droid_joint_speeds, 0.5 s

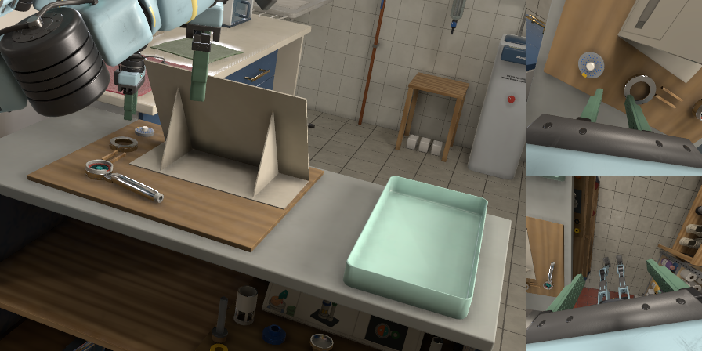R joints 120 23 -74 78 -77 115 -119, 481 -130 446, 0 0 -100, 0 -100 0, 110. L joints 65 93 -76 80 97 -67 -21, 305 681 88, 1 -1 -100, -12 -99 1, 40. Torso joints 498. Base. Camera 483 -1146 754, 10 91 -40, 99 -5 13

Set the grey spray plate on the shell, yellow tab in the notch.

[0.00, 0.00, 0.00, 0.00, 0.00, 0.00, 0.00, 0.00, 0.11, -0.41, 0.13, -0.77, -0.06, -0.22, -0.70, 0.63, 0.000, 0.000, 0.000, 0.000]
